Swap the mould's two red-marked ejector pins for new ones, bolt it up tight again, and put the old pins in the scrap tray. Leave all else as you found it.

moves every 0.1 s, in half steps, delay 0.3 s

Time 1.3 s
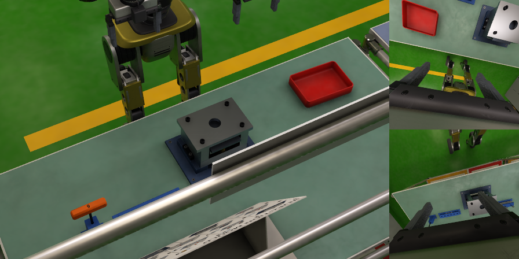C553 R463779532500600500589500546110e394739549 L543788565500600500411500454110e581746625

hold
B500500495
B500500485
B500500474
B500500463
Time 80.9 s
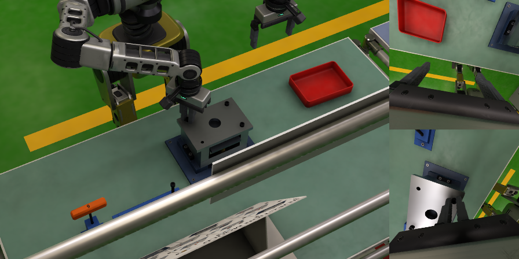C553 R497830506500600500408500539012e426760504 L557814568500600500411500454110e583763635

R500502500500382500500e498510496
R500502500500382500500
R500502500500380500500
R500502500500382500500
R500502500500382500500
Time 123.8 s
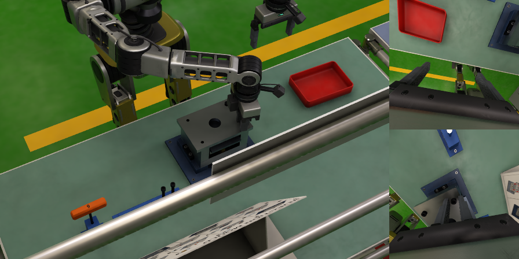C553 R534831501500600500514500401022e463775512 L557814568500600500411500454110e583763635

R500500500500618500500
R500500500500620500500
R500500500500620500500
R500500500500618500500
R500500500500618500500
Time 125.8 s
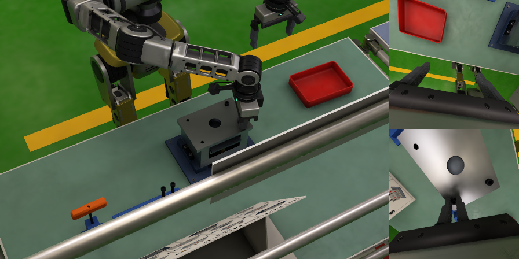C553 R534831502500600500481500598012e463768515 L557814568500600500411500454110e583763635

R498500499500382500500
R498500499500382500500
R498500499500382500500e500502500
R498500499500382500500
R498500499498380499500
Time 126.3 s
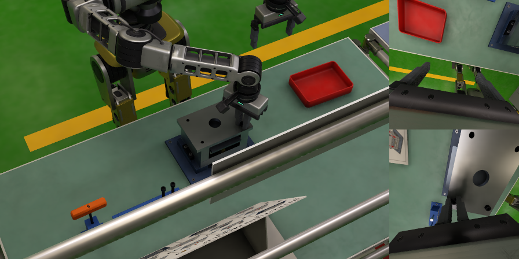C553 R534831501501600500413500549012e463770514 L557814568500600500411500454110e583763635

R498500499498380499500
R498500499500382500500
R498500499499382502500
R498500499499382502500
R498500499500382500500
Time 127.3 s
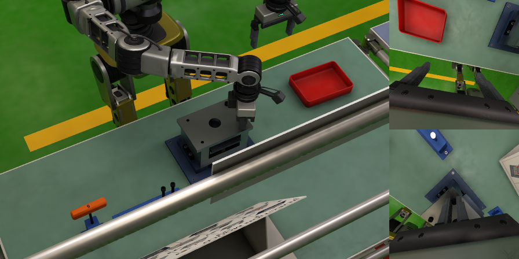C553 R534831501501600500509500400012e463775512 L557814568500600500411500454110e583763635

R498500499500382500500
R498500499498380499500
R498500499498380499500
R498500499500382500500
R498500499499382502500
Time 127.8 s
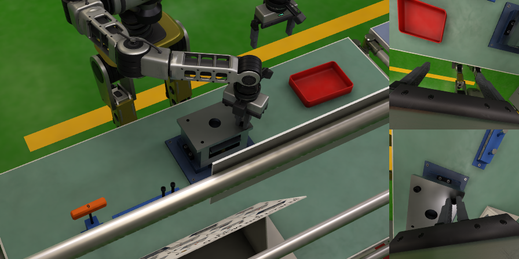C553 R534830501500600500592500461012e463777512 L557814568500600500411500454110e583763635

R498500499499382502500
R498500499499382502500e502498501
R498500499499388502500
R498500499500428500500
hold
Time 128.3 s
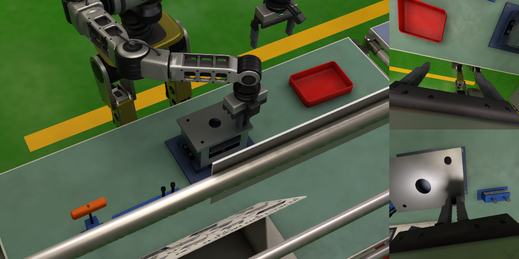C553 R534830501501600500577499564012e462778512 L557814568500600500411500454110e583763635

hold
R498500499499500502500
hold
R498500499500504500510
R498500499500516500500
R500500500500536500500
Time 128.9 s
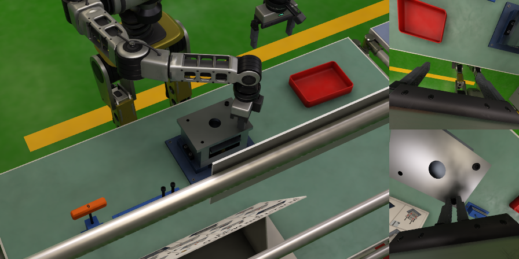C553 R534830501500600500533500594012e462778512 L557814568500600500411500454110e583763635

R502500501500568500500
R502500501500598500500
R502500501500612500500
R502500501500616500500
R500500500500616500500
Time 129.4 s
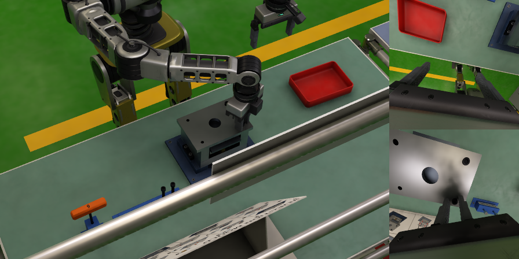C553 R534830501501600500565500576022e462778512 L557814568500600500411500454110e583763635

R500500500500616500500
R500500500500616500500
R500500500500616500500e500488503
R500500500500614500500
R500500500500614500500
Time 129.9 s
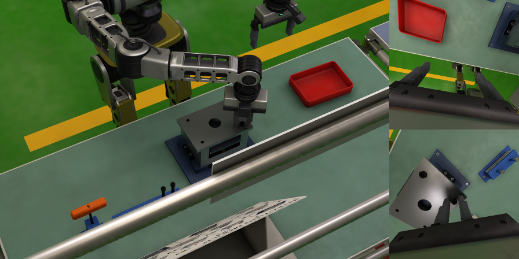C553 R534831501500600500598500480022e463777512 L557814568500600500411500454110e583763635

R500500500501616498500
R500500500500616500500
R498500499500616500500
R500500500500616500500
R500500500500616500500
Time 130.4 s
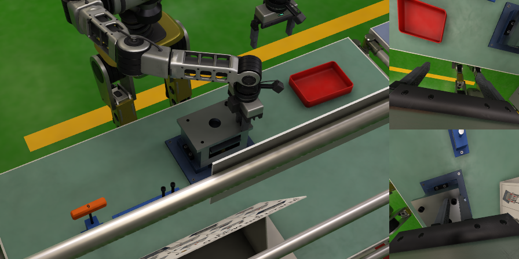C553 R534831501500600500531500405022e463775512 L557814568500600500411500454110e583763635

R500500500500614500500
R500500500500614500500
R500500500500616500500
R500500500500616500500
R500500500500616500500e502486504
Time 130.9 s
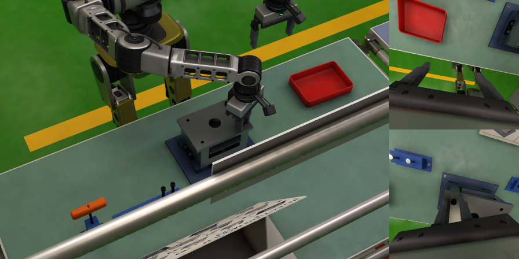C553 R534831501500600500433500426022e463773513 L557814568500600500411500454110e583763635

R500500500500614500500
R500500500500614500500
R500500500500616500500
R500500500500616500500
R500502500500616500500
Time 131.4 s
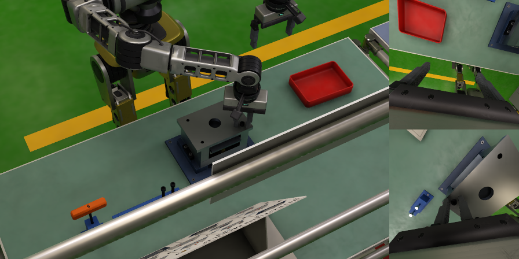C553 R534831501501600500402501522022e463771513 L557814568500600500411500454110e583762635

R502500501500608500500
R500500500500568500500
hold
R498500499500504500500
R500500500
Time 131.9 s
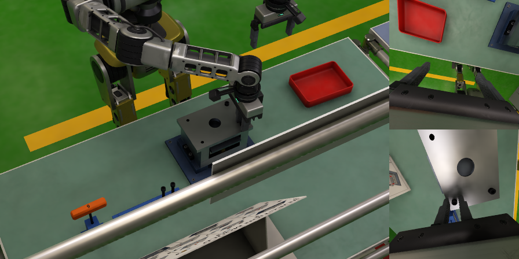C553 R534831501500600500466501594022e463769514 L557814568500600500411500454110e583763635

hold
R500500500500496500478
R500500500500484500500
R501500498500466500500
R501500498500432500500
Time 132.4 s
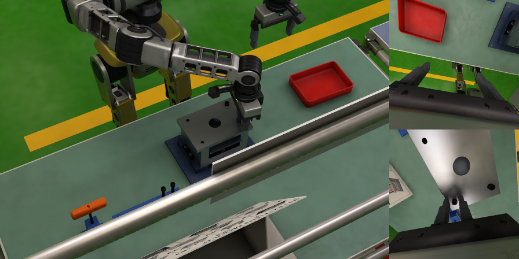C553 R534831501500600499470501596019e463768515 L557814568500600500411500454110e583763635

R501500498500402500500
R500500500500388500500
R500500500500384500500
R500500500500384500500
R500500500500384500500
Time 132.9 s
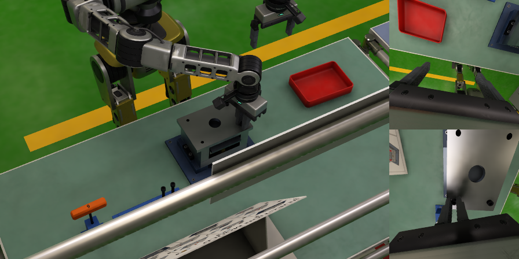C553 R534831501500600500423500564012e463770514 L557814568500600500411500454110e583763635

R500500500500384500500
R498500499500384500500
R498500499500386500500
R498500499500386500500
R498500499500384500500e500500500
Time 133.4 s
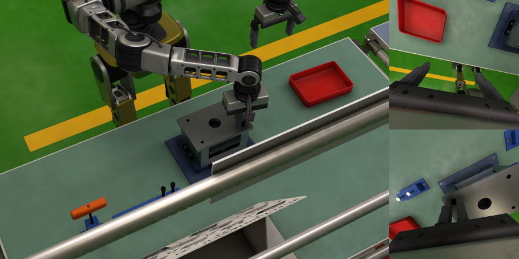C553 R534831501501600500407501464012e463772513 L557814568500600500411500454110e583763635

R498500499500384500500
R498500499500384500500
R498500499500384500500
R498500499498384499500
R498500499498386499500
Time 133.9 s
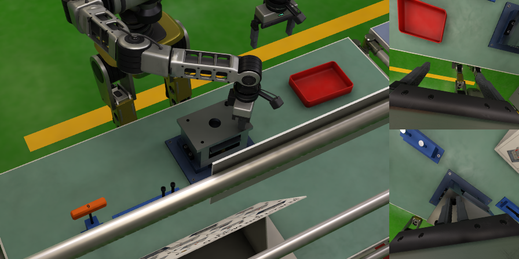C553 R534831501500600500485500401012e463774513 L557814568500600500411500454110e583763635

R498500499499386502500
R498500499499384502500
R498500499500384500500
R498500499500384500500
R500498497500384500500
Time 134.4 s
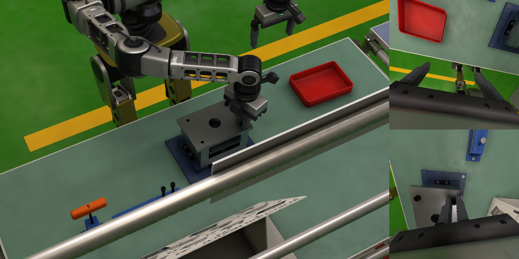C553 R534830502500600500579500438012e463776512 L557814568500600500411500454110e583763635

R500498497500384500500
R500496497498384499500
R500496497498384499500
R498496499500386500500
R500498500499394502500
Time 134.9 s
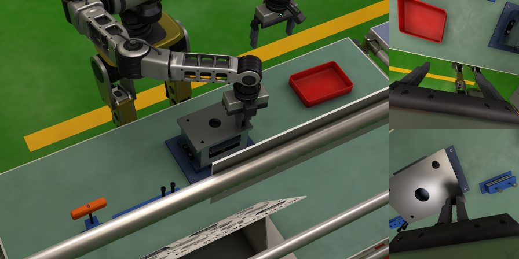C553 R534830502500600500592500539012e463777512 L557814568500600500411500454110e583763635

R502500501499430502500
hold
hold
R500500500501500498500
hold
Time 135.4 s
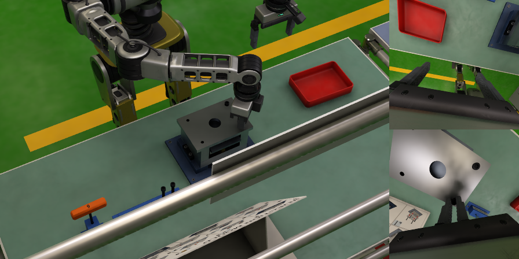C553 R534830501500600500533500594012e463778512 L557814568500600500411500454110e583763635

hold
R502486501500520500500
R500472500500544500500
R500458500500570500500
R500454500500588500500
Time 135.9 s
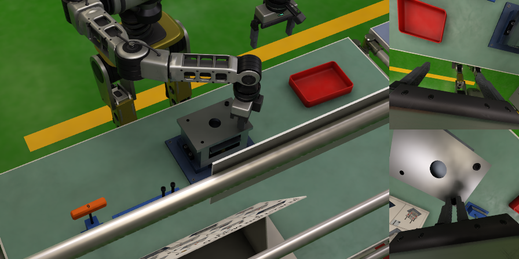C553 R534830501501600500534500594012e462778512 L557814568500600500411500454110e583763635

R500452500500596500500
R500450500500598500500e505464512
R500448500500598500500
R498448499500598500500
R483456489500600500500
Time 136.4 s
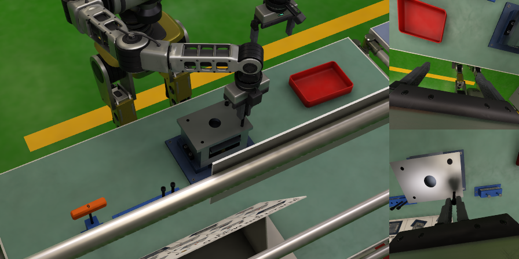C553 R534818501501600500588499548012e463773513 L557814568500600500411500454110e583763635

R466464475500600500500
R449482461500598500500
R437500454500598500500
R434510451502600501500
R433510450502600501500
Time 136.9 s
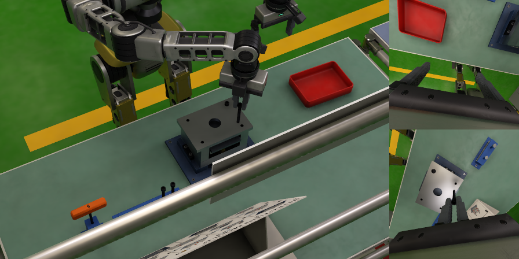C553 R529807498501600500592499460012e461765514 L557814568500600500411500454110e583763635

R433510450500598500500
R433508450500598500500
R434508448500600500500
R434508448500600500500e445494488
R433510450499598502500e448494491
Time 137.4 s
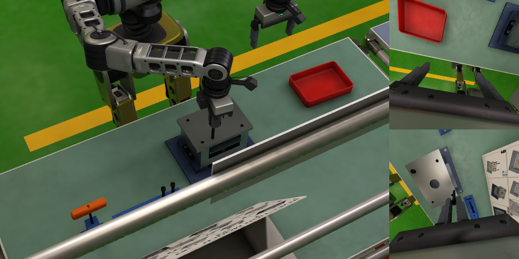C553 R512809485500600500525500403012e445764506 L557814568500600500411500454110e583763635

R434510451500598500500e450498492
R433510450500598500500
R433510450500600500500
R433510450499600502500
R435512449499598502500
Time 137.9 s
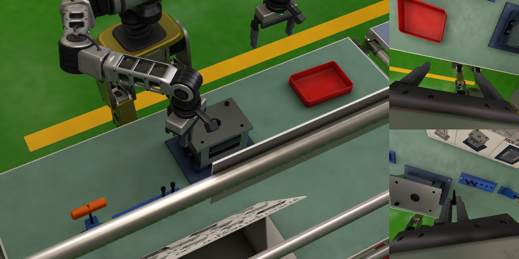C553 R494812471501600500439500421012e430764503 L557814568500600500411500454110e583763635

R442526455500598500500
R451544462500598500500
R468564476500598500500
R483574489500598500500e489520494
R495570496500598500500e498514496
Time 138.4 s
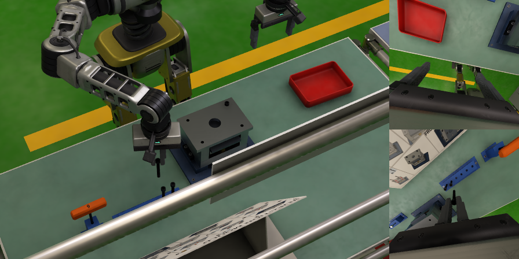C553 R477817458500600500400500500012e420766501 L557814568500600500411500454110e583763635

R500560500500596500500
R502544501500580500500
R500530500500558500500
R500514500500530500500
R500504500500510500500
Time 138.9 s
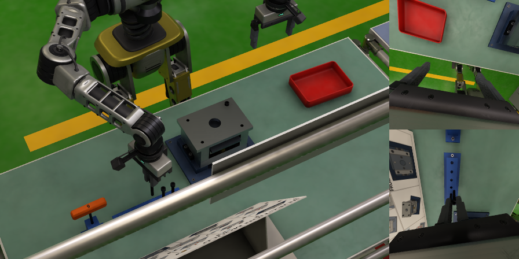C553 R474834456500600500436500577012e417770500 L557814568500600500411500454110e583763635

hold
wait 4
R501500498
R502504494
R504506493
R505508491
